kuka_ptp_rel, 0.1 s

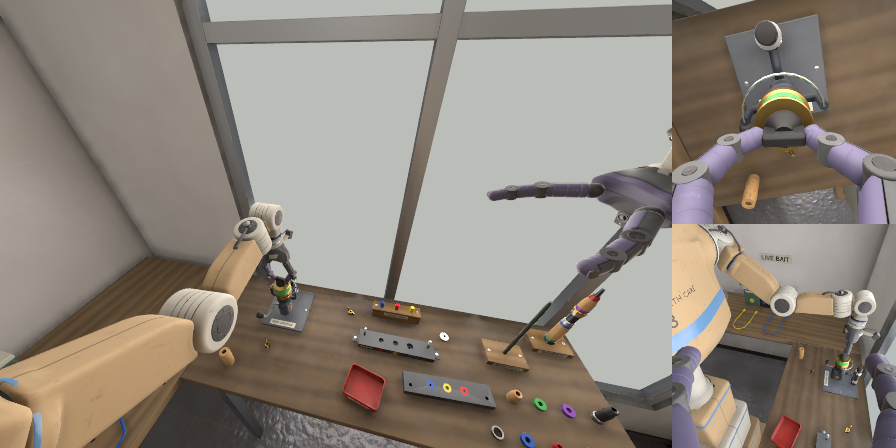R joints 94 48 -58 80 -84 61 135, 376 -173 580, -23 92 -31, 97 24 -1, 126, tips 0 -74 146, 0 74 147. L joints 48 1 3 55 -4 -103 82, 529 292 188, 0 -1 -100, -16 -99 1, 28, tips 0 22 146, 0 -22 146. Torso joints 653. Base. Camera 103 18 739, 79 18 -58, 22 -98 0

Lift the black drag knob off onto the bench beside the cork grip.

L: PTP_REL {A1 0.07, A2 -0.01, A3 -1.38, A4 -0.03, A5 4.72, A6 -0.08, A7 5.68}
L: GRIP(13.0)
